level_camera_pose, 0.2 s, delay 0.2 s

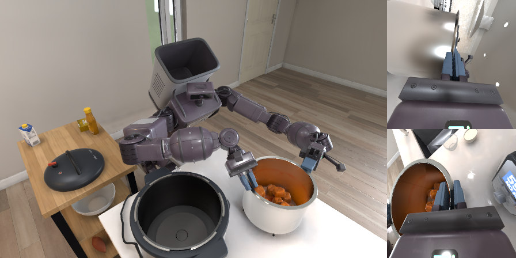R 187 592 497, 39 54 -75, -92 24 -30, 13. L 415 605 589, -64 6 -76, -5 -100 -4, 4. Camera 800, -1 58 81, 100 1 0
R547648374539554425408524470013 L604651397436506424495400496004

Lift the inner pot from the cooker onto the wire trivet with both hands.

R547648374539554426408524469044 L604651397436507424494400496030
